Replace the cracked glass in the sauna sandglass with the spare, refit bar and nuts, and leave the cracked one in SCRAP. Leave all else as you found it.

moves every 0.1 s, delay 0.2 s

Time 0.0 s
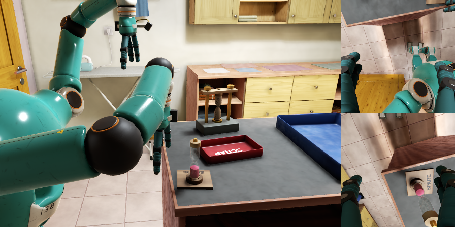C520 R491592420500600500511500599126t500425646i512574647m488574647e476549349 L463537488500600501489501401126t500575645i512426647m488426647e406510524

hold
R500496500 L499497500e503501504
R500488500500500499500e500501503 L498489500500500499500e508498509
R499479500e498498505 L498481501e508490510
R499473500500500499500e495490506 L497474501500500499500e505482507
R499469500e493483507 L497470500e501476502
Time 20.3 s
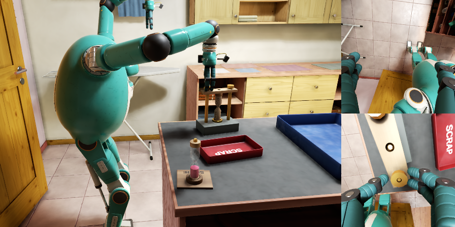C520 R539572535500600500505500400032t500474645i512524646m488524646e487524482 L468515685500600501517501401126t500575645i512426647m488426647e401484703

R499500501500496500500t500503501
R499500501500487500500t500503500i500496500m500496500
R500500500500476500500t500504500i500496500m500501500
R500500500500465500500t500501500i500501500m500499500
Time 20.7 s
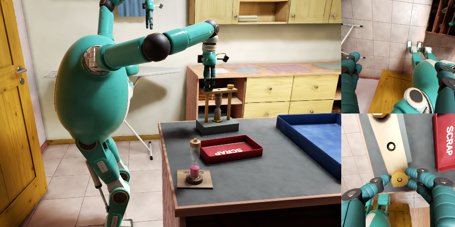C520 R538572535500600500509500400027t500477645i512521646m488522646e487524482 L468515685500600501517501401126t500575645i512426647m488426647e401484703

R500500500500459500500t500507497i500495498m500494498
R499500500499456500500t500516494i500488496m500487496
R499499500500455500500t500514494i500489496
R500499500500454500500t500513495
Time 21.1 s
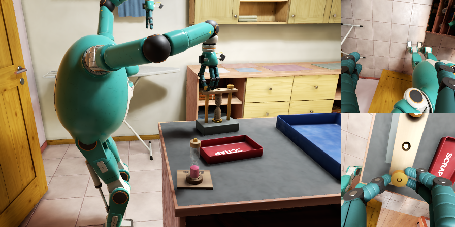C520 R538572535500600500565500424020t500481644i512518646m488519646e488526481 L468515685500600501517501401126t500575645i512426647m488426647e401484704

R500499500500455500500t500514495i500490497m500488496
R500499500500455500500t500514494
R500499500500454500500t500513495i500492497m500489496
R500499500500454500500t500512495
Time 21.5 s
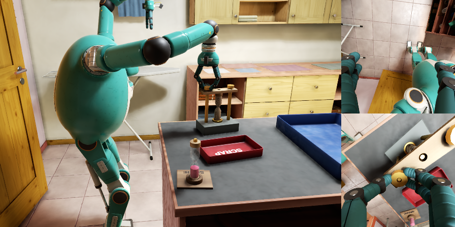C520 R538572535500600500598500480019t500481644i512517646m488519646e488528481 L468515685500600501517501401126t500575645i512426647m488426647e401484703

R500499500500455500500t500514494i500491497
R501499500500455500500t500516493i500490496m500487495
R501499500500455500500t500518493i500488496m500486495
R500499500500454500500
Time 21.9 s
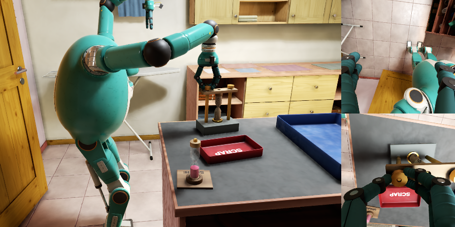C520 R538572535500600500589500545019t500481644i512517645m488519646e488529481 L468515685500600501517501401126t500575645i512426647m488426647e401484703

R500499500500454500500t500519492i500487496m500485495
R500499500500455500500t500518492
R501499501500455500500t500516494i500489496m500487496
R500499501499455500500t500517493i500488496m500486495
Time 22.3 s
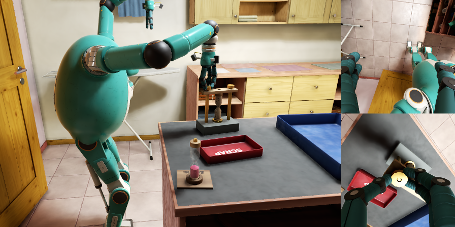C520 R538572534500600500549500587018t500482644i512517646m488519646e488530481 L468515685500600501517501401126t500575645i512426647m488426647e401484703

R500500500500454500500t500514494i500490496m500488496
R500500500500454500500t500513495i500492497m500490496
R500500500500455500500t500510496i500494498m500492497
R500500500500455500500
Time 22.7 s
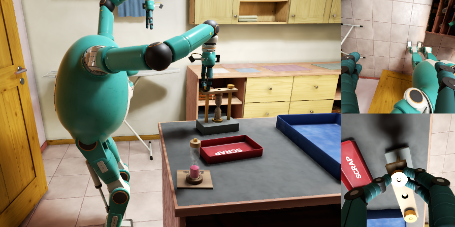C520 R538572534500600500476500597019t500481645i512516646m488518646e489532481 L468515685500600501517501401126t500575645i512426647m488426647e401484703

R500500500500454500500t500512496i500493498m500491497
R500500500500455500500t500511497i500494498m500492498
R500500500500455500500
R500500500500455500500t500512495i500493497m500491497
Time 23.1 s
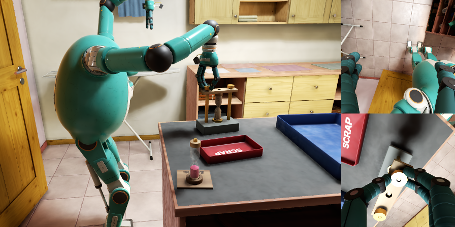C520 R538572534500600500427500568019t500481645i512517646m488519646e489533482 L468515685500600501517501401126t500575645i512426647m488426647e401484703

R500500501500454500500t500514494i500492497m500490496
R499500501500455500500m500489496
R499500501500455500500
R500500500500455500500i500491497
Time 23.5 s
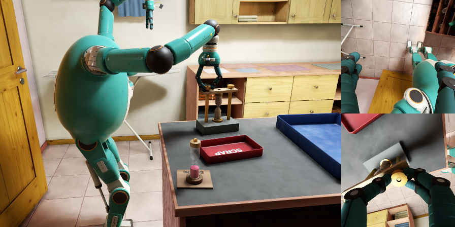C520 R539572534500600501400500500019t500481645i512517646m488518646e490535482 L468515685500600501517501401126t500575645i512426647m488426647e401484703

R500500500500457500500
R500500500500473500500t500512496i500493498m500491497
Rt500509497i500495499m500493498
Ri500495498
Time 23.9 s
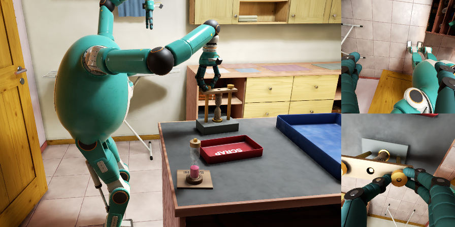C520 R539572535499600501415500447019t500481645i512517646m488518646e490536483 L468515686500600501517501401126t500575645i512426647m488426647e401484703

hold
Rt500508497i500495498m500494498
R500500501499501499500t500503499i500498499m500498499e500496500
R500500502499502499500t500499500i500501500m500501500e500493500
R500500502500503500500t500498500i500502500m500502500e499493500
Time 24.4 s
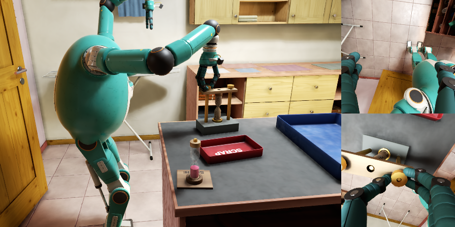C520 R539572535500600500415500447020t500481645i512517646m488519646e490536483 L468515685500600501516501401126t500575645i512426647m488426647e401484704

R501499501500508500500t500496500i500503500m500503500e499494500
R501500501500527500500t500496500i500504500m500503500e497490499
R500500500500547500500m500503500e497488499
R500499500500556500500
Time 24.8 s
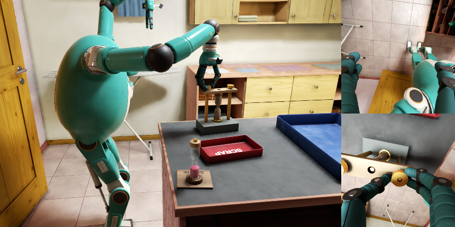C520 R539572535500600500407500464027t500477645i512520646m488523646e490532483 L468515685500600501517501401126t500575645i512426647m488426647e401484704

R500500499500558500500i500502500m500501500
R500500499500559500500
R499500499500559500500e497495498
R499500500500559500500
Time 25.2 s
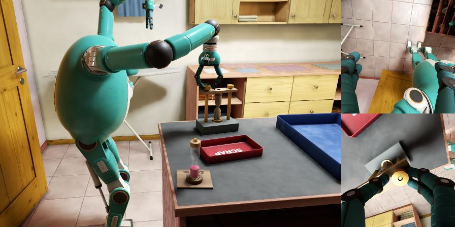C520 R539572535499600500411500545031t500476645i512523646m488524647e489530482 L468515686500600501517501401126t500575645i512426647m488426647e401484704

R500499500500559500500
R500500500500559500500t500499501i500501501
R499500499500559500500e497495498
R499500499500559500500t500499500
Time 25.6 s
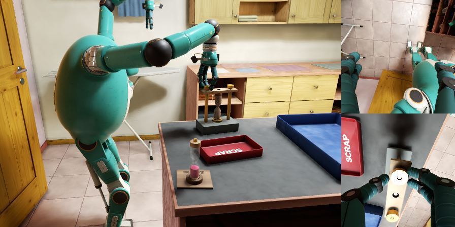C520 R539571535499600500466500594031t500476645i512523646m488524647e489529482 L468515686500600501517501401126t500575645i512426647m488426647e401484703

R499500500500559500500
R499500501500559500500
R499500501500558500500
R500500500500558500500e498495499
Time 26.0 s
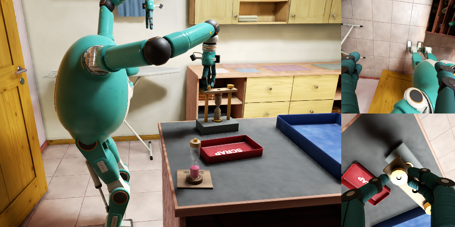C520 R538572535499600500550500586032t500475645i512524647m488524647e488528482 L468515685500600501517501401126t500575645i512426647m488426647e401484704

R500500500500559500500
R500500501500559499500
R500500501500558499500
R500500501500559500500
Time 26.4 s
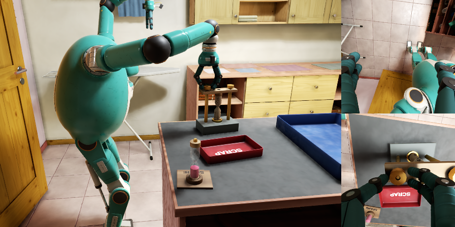C520 R538572535500600500600500507032t500475645i512524647m488524647e488526481 L468515685500600501517501401126t500575645i512426647m488426647e401484704

R500500501501559500500e499494501
R500500501501559500500
R500499501500554500500
R501501500500534500500
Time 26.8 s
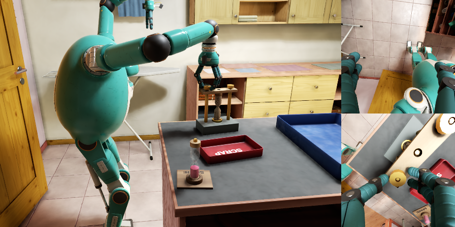C520 R538571535500600500577500437032t500475645i512524647m488524647e487525482 L468515685500600501517501401126t500575645i512426647m488426647e401484704

R501500500500513500500
hold
hold
Rt500504500i500495500m500496500
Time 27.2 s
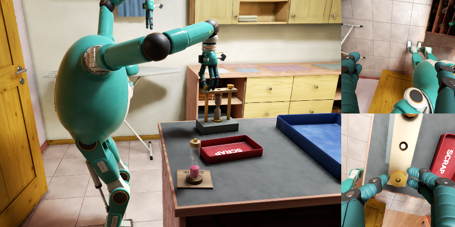C520 R538572535500600500545500411032t500475645i512524647m488524647e487524482 L468515685500600501517501401126t500575645i512426647m488426647e401484704

R499500501500499500500m500495500
R499500501500497500500t500504500i500494500m500495500
R499500501500487500500t500504500i500496500m500495500
R500500501500476500500t500502499i500498499m500498499
R500500501500466500500t500508497i500494497m500493497
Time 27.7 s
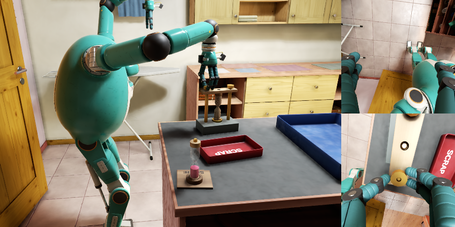C520 R538571536500600500549500413024t500479645i512519647m488521647e487524482 L468515685500600501517501401126t500575645i512426647m488426647e401484704

R500500500500459500500t500512495i500490496m500490496
R500500500500455500500t500514495i500490497m500488496
R500499501499454500500t500513495
R500500501499454500500
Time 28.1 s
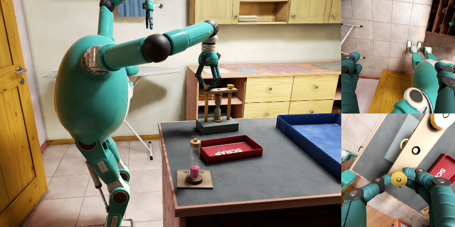C520 R538572536500600500586500449020t500481644i512516645m488519646e488526482 L468515685500600501517501401126t500575645i512426647m488426647e401484704

R500500500500455500500t500515494i500491496m500487496
R500499500500455500500t500516493i500489496m500486495
R501499500500454500500t500518492i500488495m500485494
R501500500500455500500t500512495i500493497m500490496
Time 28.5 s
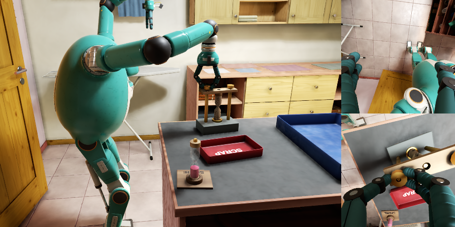C520 R538572536500600500600500505019t500481644i512516646m488519646e488527482 L468515685500600501517501401126t500575645i512426647m488426647e401484704

R500500500500455500500t500513495m500489496
R500499500500455500500t500516494i500491497m500488496
R500500500500455500500t500514494i500492497m500489496
R500500501500454500500t500513495
